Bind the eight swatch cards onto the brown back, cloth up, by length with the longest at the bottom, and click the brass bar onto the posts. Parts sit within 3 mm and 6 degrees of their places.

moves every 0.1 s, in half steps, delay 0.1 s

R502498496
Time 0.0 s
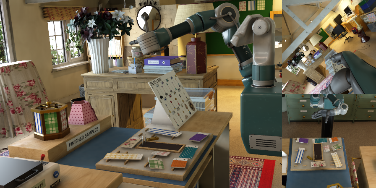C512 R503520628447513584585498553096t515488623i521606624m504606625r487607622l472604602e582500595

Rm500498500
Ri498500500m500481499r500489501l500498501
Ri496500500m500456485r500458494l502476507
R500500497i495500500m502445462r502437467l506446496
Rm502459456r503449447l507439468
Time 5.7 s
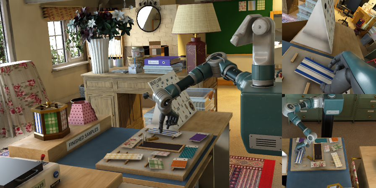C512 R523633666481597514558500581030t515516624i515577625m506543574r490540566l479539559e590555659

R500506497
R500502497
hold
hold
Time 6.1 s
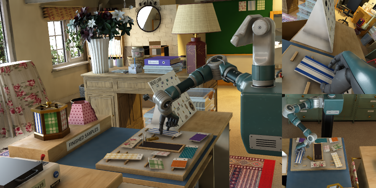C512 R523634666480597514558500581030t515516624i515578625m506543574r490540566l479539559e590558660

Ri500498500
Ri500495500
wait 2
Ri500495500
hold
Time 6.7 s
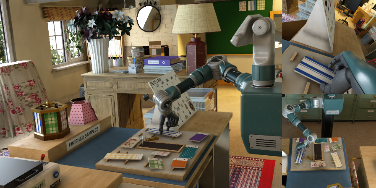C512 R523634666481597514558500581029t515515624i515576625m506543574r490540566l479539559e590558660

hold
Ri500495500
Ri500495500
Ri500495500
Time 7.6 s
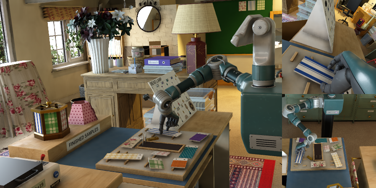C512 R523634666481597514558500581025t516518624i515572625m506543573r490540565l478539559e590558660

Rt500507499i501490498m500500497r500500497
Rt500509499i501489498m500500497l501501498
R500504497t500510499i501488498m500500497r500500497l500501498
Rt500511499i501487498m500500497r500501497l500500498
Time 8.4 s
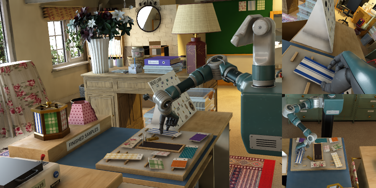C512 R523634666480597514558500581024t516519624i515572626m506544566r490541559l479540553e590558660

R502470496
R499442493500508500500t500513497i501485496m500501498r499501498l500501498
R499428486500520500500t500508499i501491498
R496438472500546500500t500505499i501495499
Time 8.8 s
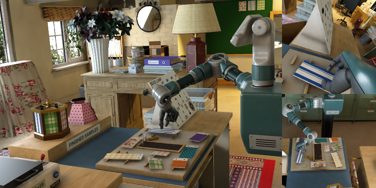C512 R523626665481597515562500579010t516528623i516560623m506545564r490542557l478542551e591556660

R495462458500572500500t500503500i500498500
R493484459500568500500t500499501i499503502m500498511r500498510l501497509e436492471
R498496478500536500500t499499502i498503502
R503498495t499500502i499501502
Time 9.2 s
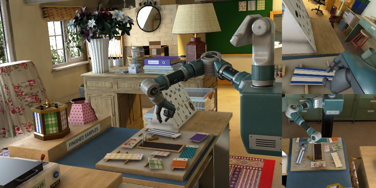C512 R522619658489597521589500546008t516529623i516562624m506543569r490541561l479540555e581552655

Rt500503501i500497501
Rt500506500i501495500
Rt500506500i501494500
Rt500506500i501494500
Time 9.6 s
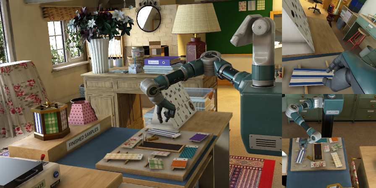C512 R523619659489597521589500545004t515532625i516559626m506543574r490540566l479539560e581552654

Rt500505500i501495500
Rt500505500i501494500
R502498499500498500500t500497500i499505500
R503500500500490500500t500490500i498512500
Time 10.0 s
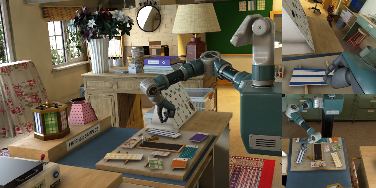C512 R523619659489597521589500545000t515538625i517553626m506543574r490540566l479539560e580552654

R502502503500478500500t500484500i498518500
R502508509500464500500t500482500i499519500
R502516512502454499500i500514500
R501528514502454499500
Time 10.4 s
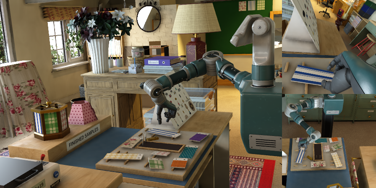C512 R523621660485597518578500562022t515521625i515573626m506543574r490540566l479539560e584552656

R500536516500464500500
R500534510501480502500
R501524504501492502500
R500510500
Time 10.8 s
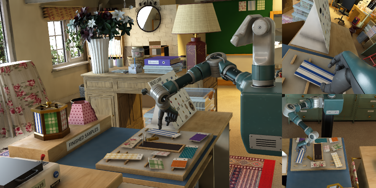C512 R522628663482597515563500578029t515516625i515578626m506543574r490540566l479539560e588554658

R502502499
hold
hold
R500508497
R500518497
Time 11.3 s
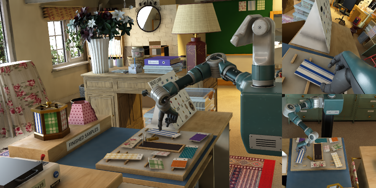C512 R522629663481597515563500578029t515516625i515578626m506543574r490540566l479539560e589555659

R500520497
R500516497
R500514497
R502512499
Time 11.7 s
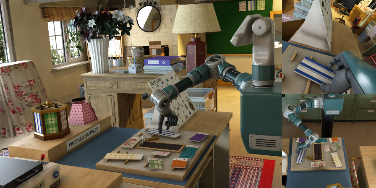C512 R522633663481597515563500578029t515516625i515578626m506543574r490540566l479539560e588557659

R502506499
hold
hold
Rt500507500i500494500
R500502497
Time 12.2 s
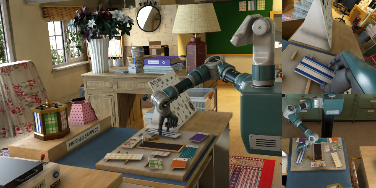C512 R522634663481597515563500578029t515516625i515578626m506543574r490540566l479539560e587558659

Ri500494500
Rt500506499i500493499
Rt499506499i499493499
Rt499502500i499496500
Rt500507499i501492499r500500499l500500499
R502504496499500498500t501513497i502486497m500500497r500500497l500500497
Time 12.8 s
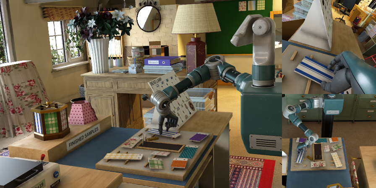C512 R522634664481597515563500578023t515521625i515574626m506543574r490540566l479539560e587558659

Rt501519495i502480495l501500497
Rm500500497r500500497
Rm500500497r500500497l501501497
Ri502481495m500500497
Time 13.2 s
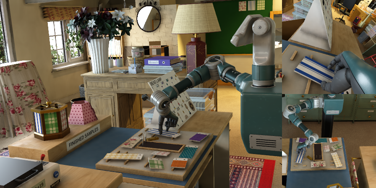C512 R522634664482597515563500578022t515521625i515573626m506543571r490540563l479539557e587558659

Rm500500497r500500497
Rm500500497r500501497l500500498
hold
Rm500500497r500501497l500501498
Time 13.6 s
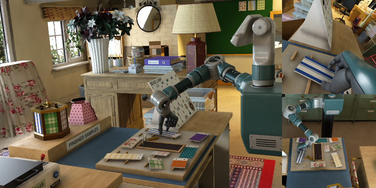C512 R522634664482597515563500578022t515521624i515574626m506543567r490541559l479540554e587558659

hold
hold
R502488496m500501498r500501499l500501499
R502470496500502500500
R501444494500508500500t501516496i502483496m500501499r500501499l500501499e506472495
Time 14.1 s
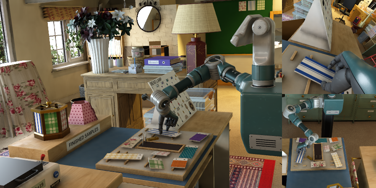C512 R522633663482597515563500578023t515521625i515573626m506544563r490542557l478541552e587557659

R498430488500518500500t500510498i501489498m500501499r500501499
R497438474500544500500t500509498i501490498m500501500
R495460461500570500500
R494482454500582500500t500511498i501489498e434496468
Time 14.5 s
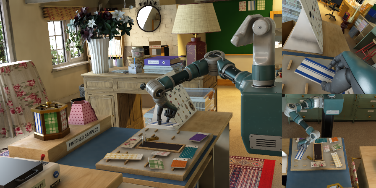C512 R522620660486597518579500561024t515520624i515573626m506545563r490543556l478542551e585552656

R494494454500586500500t501513498i502487498e439492464
R497498454501588502500t501515497i502485497e449502471
R497500454500588503500t501516496i502484496e459514481
R495500455498586501500t501518496i502482495
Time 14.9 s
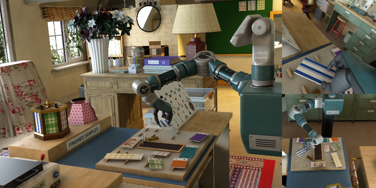C512 R521619651499597524600500502024t515520624i515573626m506545563r490543556l478542551e573551649

R495500455498586501500t501519496i502481495
R495500455500586500500
R496500457501586502500
R495498458501588502500
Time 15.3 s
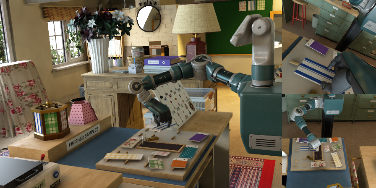C512 R521619641514597520581501442024t515520625i515573625m506545563r490543556l478542551e569555648

R496498457500588503500
R496500457500586503500
R498500458500586500500
R499500460500586500500
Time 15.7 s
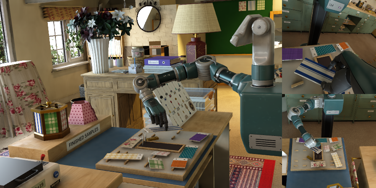C512 R520619632522597509530502405024t515520625i515573625m506545563r490543556l478542551e575557653

R499500460501582502500
R499500463500572503500
R500504467500560503500
R500508472501540502500
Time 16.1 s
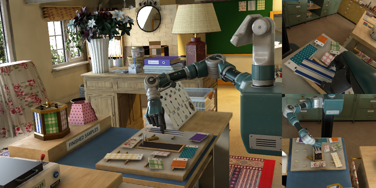C512 R519619624524597495474502403024t515520625i515573625m506545563r490543556l478542551e587556658

R500510477501524502500t501517496i502484496
R500506487t501511498i502489498
Rt500509498i501491498
R503498498498500501500
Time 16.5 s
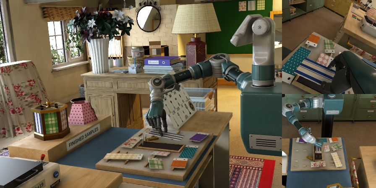C512 R519621620523597492460502409024t515520625i515573626m506545563r490543556l478542551e592556660

hold
R499500498r500500501
R487502503498500494500
R476504509494500487500
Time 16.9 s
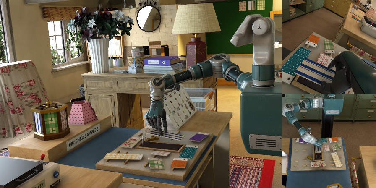C512 R519621621523597491459501409024t515520624i515572625m506545563r490543556l478542551e593556660

R470508511493500485500
R476510509496498488500
R488512504e474504490
R497512500
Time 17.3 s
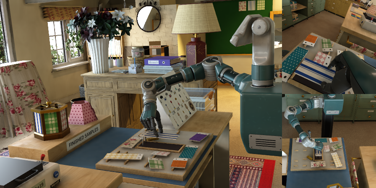C512 R514623623532594488460502408024t515520624i515572625m506545563r490543557l478542551e584558657

R503508498
R503504498
hold
hold
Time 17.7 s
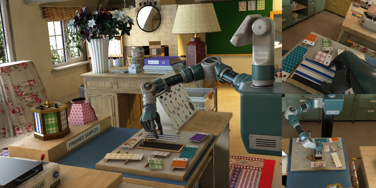C512 R514624623532594488460502408024t515520624i515572625m506545563r490543557l478542551e583558657

hold
R500502497
R500506497
R500510497
R500510497
R502510499
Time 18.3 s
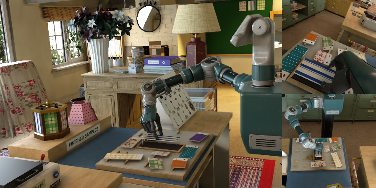C512 R514626623532594488460502408024t515520624i515572625m506545563r490543557l478542551e582559657

R502508499
R500508497
R502510496
R502510496
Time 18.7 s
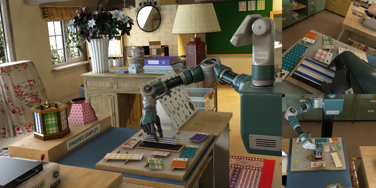C512 R514628623532594488460502408024t515520624i515572625m506545563r490543557l478542551e582560657

R502510499
R500510497
R500510497
R500508497
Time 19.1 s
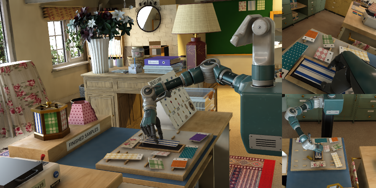C512 R514630623532594488460502408024t515520624i515572625m506545563r490543557l478542551e582561657

R500508497
R500508497
R502510499
R503510498
